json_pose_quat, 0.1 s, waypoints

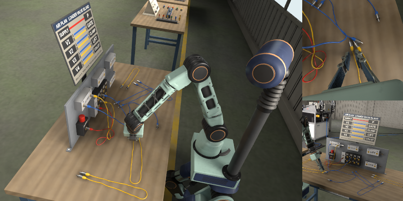R 427 -10 30, 6 -50 -86, -99 -13 1, 21. Base. Camera 290 886 955, 6 -81 -59, -98 -15 11
{"arm": {"position": [0.427, -0.010, 0.030], "rotation": [0.174, 0.728, -0.635, 0.193], "gripper": 0.021}, "base": [0.000, 0.000, 0.000]}

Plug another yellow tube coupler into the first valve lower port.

{"arm": {"position": [0.428, -0.022, 0.025], "rotation": [0.173, 0.728, -0.635, 0.193]}}
